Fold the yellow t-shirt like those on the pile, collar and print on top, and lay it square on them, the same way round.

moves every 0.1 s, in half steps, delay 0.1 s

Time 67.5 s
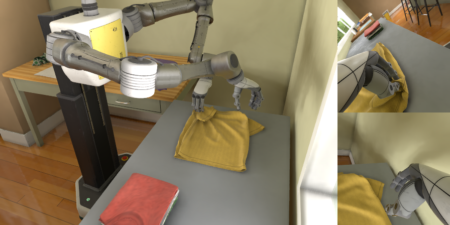C532 R572638478500600500597500524042t514522634i525580635m506580635r489581631e473575423 L529666525500600500544500590000t518456632i524439634m506439634r489442632e542556611

R521510515t500501500i500498500r500498500 Lt500492497
R531518522501496498500m500499500 Lt500492497
R537524524501494498500t500502500i500498500m500498500 Lt500492497
R538528526500494500500t500505500i500498500m500499500r500499500 Lt500492497
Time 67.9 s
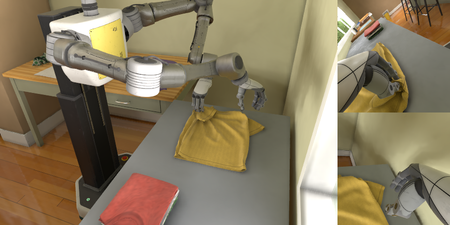C532 R576640481500600500597500526040t514522634i525579635m506579635r489579631e477577427 L529666525500600500544500590000t518456632i524439634m506439634r489442632e542556611

R537530524498496499500t500502500m500499500r500499500e531516557 Lt500492497
R533532522499496498500t500504500i500498500m500499500r500499500 Lt500492497
R530534519501496498500t500500499i500499500m500498500r500499500 Lt500492497
R526538516501496498500t500500499r500499500 Lt500492497
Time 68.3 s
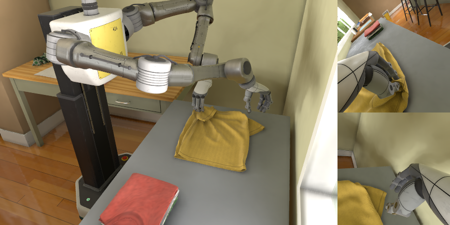C532 R585647486499600500595501530035t514525634i525577635m506577635r489578631e483580438 L529666525500600500544500590000t518456632i524439634m506439634r489442632e542556611

R524538516t500499500r500499500 Lt500492497
R519538514501498498500r500499500 Lt500492497
R515540511i500499500m500499500r500499500 Lt500492497
R512540508t500502500i500498500 Lt500492497
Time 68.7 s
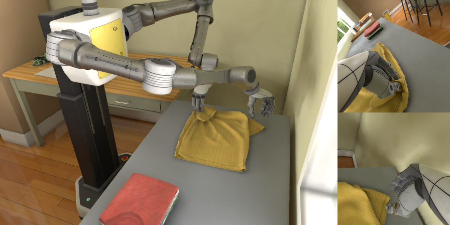C532 R591655489500600500595500532034t514525634i525576635m506576635r489577631e486586447 L529666525500600500544500590000t518456632i524439634m506439634r489442632e542556611

R508542507t500501500i500499500 Lt500492497
R505544504 Lt500492497
R503546503498500499500r500499500 Lt500492497
R501540502 Lt500492497
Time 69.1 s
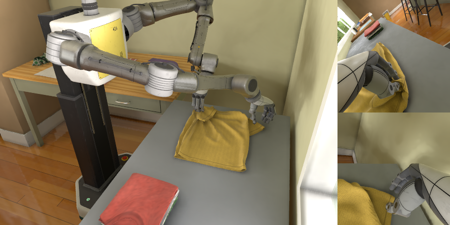C532 R594666491500600501595500532032t515526634i525575635m506575635r489576631e488592455 L529666525500600500544500590000t518456632i524439634m506439634r489442632e542556611

R499530502 Lt500492497
R498518499 Lt500492497
R496508499 Lt500492497
Lt500492497
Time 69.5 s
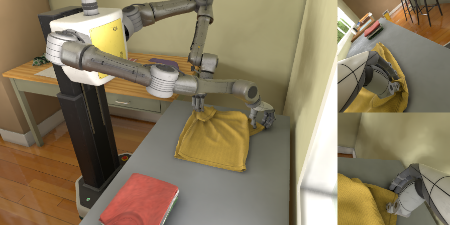C532 R595671491500600500595500532033t515526634i525575635m506575635r489575631e488597462 L529666525500600500544500590000t518456632i524439634m506439634r489442632e542556611

Rt500501500 Lt500492497
Lt500492497
Lt500492497
Ri500498500m500499500r500499500 Lt500492497
Rt500502500i500499500r500497500 Lt500492497
Rt501508499i500496499m500498500r500494500 Lt500492497
Rt501513497i500494498m500497499 Lt500492497
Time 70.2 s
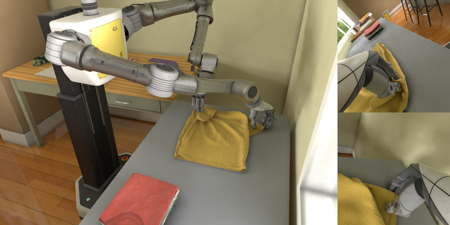C532 R595671491499600500595501532032t515526634i525574635m506574635r489574631e488597463 L529666525500600500544500590000t518456632i524439634m506439634r489442632e542556611

Rt501515497i499492498m500496499 Lt500492497
Rt501511497r500498500 Lt500492497
Rt500506499i500496500m500497500r500498500 Lt500492497
Rt499504499m500497500r500497500 Lt500492497
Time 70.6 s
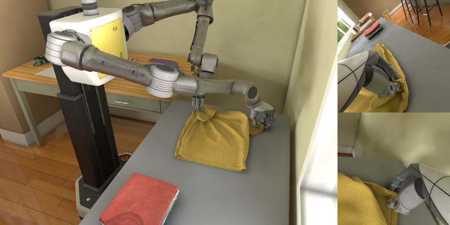C532 R595672491499600500595501532014t517538632i524567634m506571634r489569631e488597463 L529666525500600500544500590000t518456632i524439634m506439634r489442632e542556611

Rt499503500i500498500 Lt500492497
Rt499501500m500498500r500497500 Lt500492497
Rt499500500m500498500 Lt500492497
Rt499502500i500498500m500498500r500498500 Lt500492497
Rt499503500m500498500r500498500 Lt500492497
Rt499504499i500497499 Lt500492497
Rt500505498i500496499m500497499r500498500 Lt500492497
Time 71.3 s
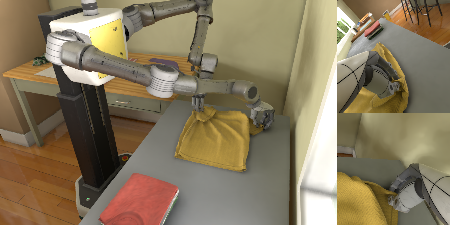C532 R595672491500600500595500532006t517543631i524563634m506566634r489564631e488597462 L529666525500600500544500590000t518456632i524439634m506439634r489442632e542556611

Rt499505498 Lt500492497
R494498500t499504499 Lt500492497
Rt499504499m500499500r500499500 Lt500492497
Rt499504499 Lt500492497
Rt499504499i499497499m500499500r500499500 Lt500492497
Rt499504499i499496499m500498500 Lt500492497
Rt499504499r500499500 Lt500492497
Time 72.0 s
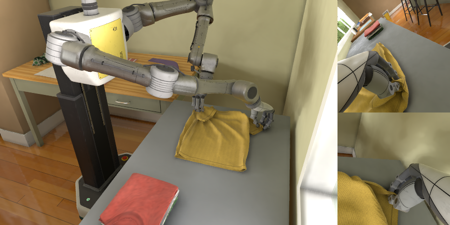C532 R595672491500600500595500532001t518545631i524561634m506563634r489561631e488597462 L529666525500600500544500590000t518456632i524439634m506439634r489442632e542556611

Rt500505499 Lt500492497
Rt500505499i500495499m500498500r500499500 Lt500492497
Rt500506499r500499500 Lt500492497
Rt500506498r500498500 Lt500492497
Rt500507497i499494498m500497499 Lt500492497
Rt500507497r500498500 Lt500492497
Rt500507498 Lt500492497
Rt500507498 Lt500492497
Rt500507497 Lt500492497
Rt500507497 Lt500492497
R496496499501500498500t500507497i499493498 L494500500t500492497
R497492497501502496500t500507498 L491500502t500492497
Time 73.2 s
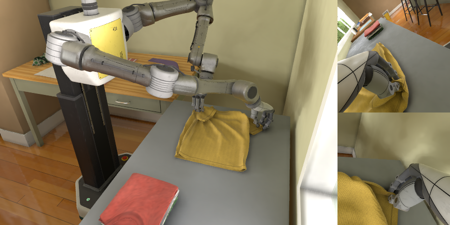C532 R595672491500600500595500532000t518545632i525561634m506561634r489558631e488597462 L529666525500600500544500590000t518456632i524439634m506439634r489442632e542556611

R497486497t500507497 L489498503t500492497
R499482496502504494500t500508497e501490490 L487498502t500492497
R502478494502504492500t500508497m500498499r500499500 L484498504t500492497
R502482492502506492500t500508497 L484498504t500492497
